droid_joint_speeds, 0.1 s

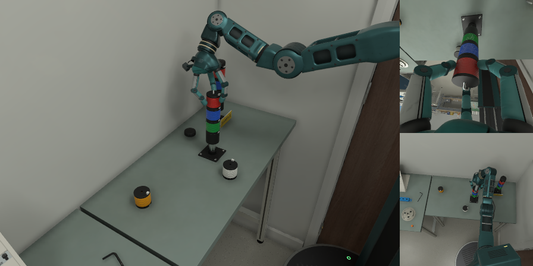R joints 27 58 55 41 -103 145, 587 -154 235, -25 27 -93, -86 -50 9, 48, tips 0 -32 153, 29 17 153, -28 16 152. Torso joints 761. Camera 515 754 718, 11 -82 -56, -99 -13 -1

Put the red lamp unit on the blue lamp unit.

[0.00, 0.03, 0.07, 0.01, -0.07, 0.06, 0.66, 0.000, 0.000, 0.000, 0.000, 0.000, 0.000, -0.016, 0.003, 0.003, 0.000]
